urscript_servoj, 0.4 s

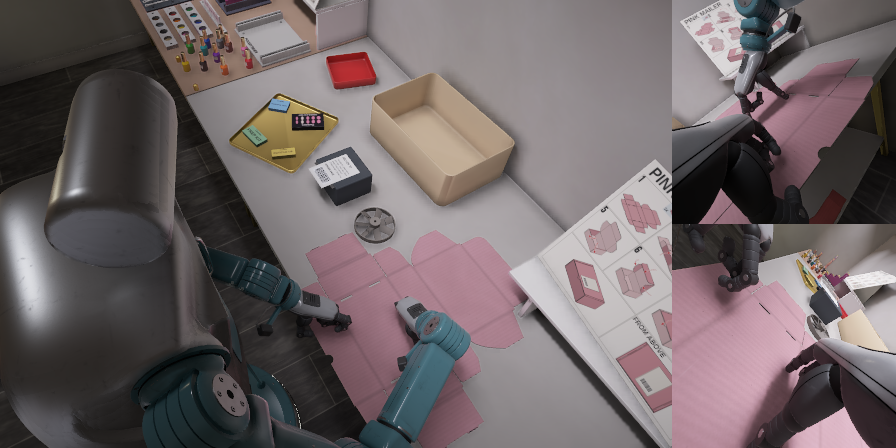R joints 37 26 -36 84 65 -68 -61, 497 -137 15, 12 -1 -99, 13 99 0, 69, tips 16 -12 123, 15 101 124, 6 43 74. L joints 7 9 -55 115 -12 -67 41, 322 -60 17, 0 -22 -97, -93 35 -8, 29, tips 16 -17 107, 16 -77 108, 6 -44 74. Torso joints 303. Base. Camera 135 -437 1030, 28 51 -81, 88 -48 1
servoj([0.6386, 0.4609, -0.6329, 1.4629, 1.1290, -1.1894, -1.0565]) # right
rq_move(71) # right
set_thumb([0.016, -0.012, 0.123]) # right
set_index([0.015, 0.101, 0.124]) # right
set_middle([0.006, 0.043, 0.074]) # right
servoj([0.1136, 0.1494, -0.9646, 2.0039, -0.2104, -1.1688, 0.7109]) # left
rq_move(178) # left
set_thumb([0.016, -0.017, 0.107]) # left
set_index([0.016, -0.077, 0.108]) # left
set_middle([0.006, -0.044, 0.074]) # left
set_torso([0.303])
set_base([0.000, 0.000, 0.0000])

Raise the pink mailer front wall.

servoj([0.6386, 0.4606, -0.6344, 1.4592, 1.1254, -1.1896, -1.0570]) # right
rq_move(86) # right
set_thumb([0.015, -0.012, 0.123]) # right
set_index([0.016, 0.090, 0.127]) # right
set_middle([0.006, 0.044, 0.075]) # right
set_thumb([0.016, -0.016, 0.107]) # left
set_index([0.016, -0.078, 0.108]) # left
set_middle([0.006, -0.044, 0.075]) # left
set_base([0.000, 0.000, -0.0001])
